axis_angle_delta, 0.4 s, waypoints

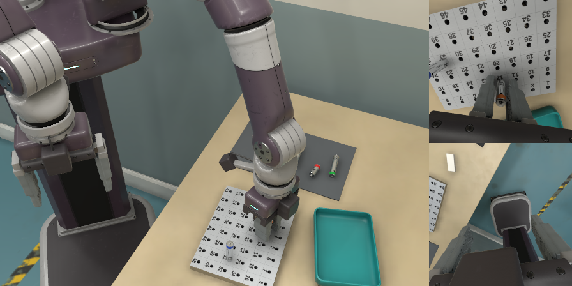R 410 54 208, 0 0 -100, 0 -100 0, 94. L 457 368 34, 0 0 -100, -50 86 0, 22. Camera 892 140 722, -69 20 -70, 29 96 -1

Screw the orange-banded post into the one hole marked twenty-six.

right position: 0.0 0.0 0.0; rotation: 0.72 -0.69 0.00 0.1
left position: 0.0 0.0 0.0; rotation: 0.00 0.00 -1.00 52.2
